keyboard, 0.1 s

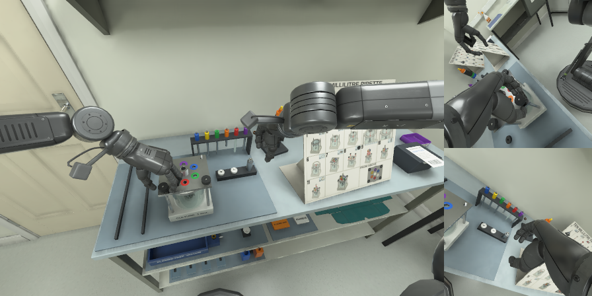R 124 348 361, 0 100 0, -13 0 99, 40, tips 15 19 124, 24 74 125, 7 74 125, -10 40 66, -21 39 60. L -161 409 280, 0 100 -1, -100 0 -3, 36, tips 15 -22 124, 24 -72 125, 6 -72 125, -10 -40 66, -21 -39 60. Base. Head -13 41. Camera 1403, 0 68 73, 100 -1 0

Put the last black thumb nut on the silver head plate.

L> d1 q10
